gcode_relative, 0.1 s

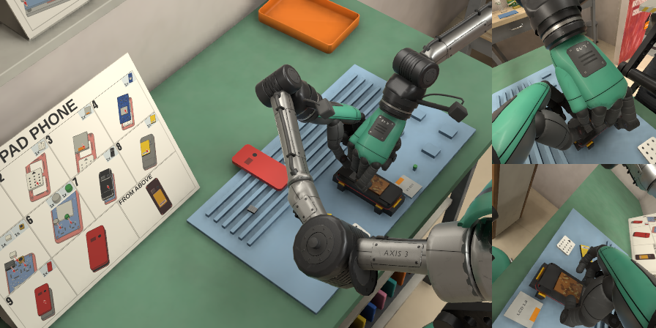R 356 14 54, 0 -1 -100, 1 100 -1, 24, tips 16 20 106, 16 74 108, 6 44 74, -10 40 66, -21 39 60. L 410 11 69, -42 11 -90, 26 96 0, 7, tips 15 -31 124, 15 -62 125, 6 -44 74, -10 -40 66, -22 -39 59. Base. Camera -29 835 1180, 41 -48 -78, -77 -64 -1

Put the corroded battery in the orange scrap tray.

T1 G91 G1 X-0.9 Y-0.1 Z-2.9 A0.0 B0.0 C0.0 S25.0
T2 G91 G1 X-0.3 Y0.5 Z-2.0 A0.0 B0.0 C0.0 S6.5
